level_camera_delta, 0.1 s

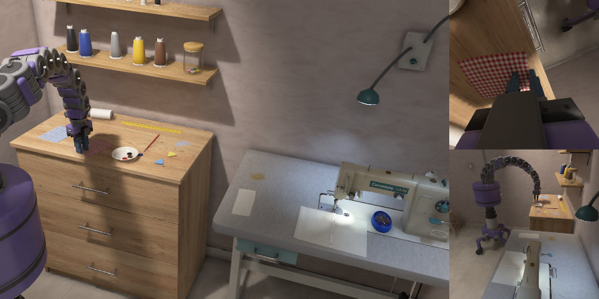R -550 874 1476, 0 100 0, -53 0 -85, 23. Base. Camera 953, 3 49 87, 100 -6 0

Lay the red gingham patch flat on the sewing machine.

R500502500
